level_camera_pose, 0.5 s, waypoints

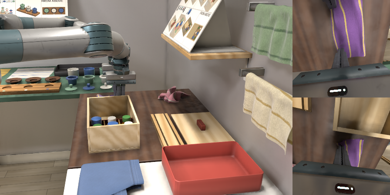R -116 518 1249, -3 100 0, -98 -3 -19, 2. L -150 518 1407, 0 100 0, -98 0 -18, 2. Base. Camera 532, 0 35 94, 100 0 0
R471629562497600500402497481002 L462629602500600500402500482002 B500500500

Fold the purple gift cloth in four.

R470628562499600499402499482000 L462627602500600500402500482004
